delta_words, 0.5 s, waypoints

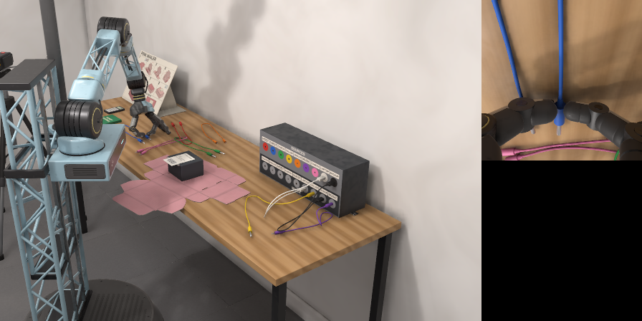R -466 1098 2655, 15 96 -23, 85 -1 53, 6, tips 0 -17 158, 30 116 164, 0 12 160, -30 106 170. Base. Camera 1112, 0 42 91, 100 0 0

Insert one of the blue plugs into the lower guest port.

R left 1 up 36 near 1 tipnear 1 tipleft 1 close 6t500510494i500494504m500484490r500493504 B500500500
